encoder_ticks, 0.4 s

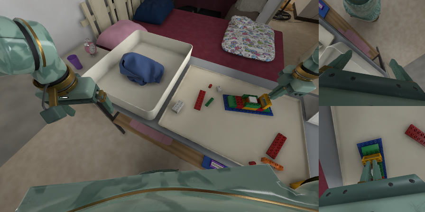R joints -20 112 1 96 127 -67 -52, 424 -530 98, -1 0 -100, -97 23 0, 7. L joints 96 53 -76 138 137 -122 127, 357 193 195, 0 0 -100, 0 100 0, 110. Torso joints 254. Base. Camera 169 -6 512, 51 -4 -86, -8 -100 0
1815,3323,2056,3137,3489,1286,1460,7,3136,2649,1181,3614,3604,655,3494,110,254,0,0,2048

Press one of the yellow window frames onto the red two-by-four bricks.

1761,3319,2082,3126,3472,1315,1451,8,3136,2647,1180,3612,3604,654,3494,110,254,0,0,2048
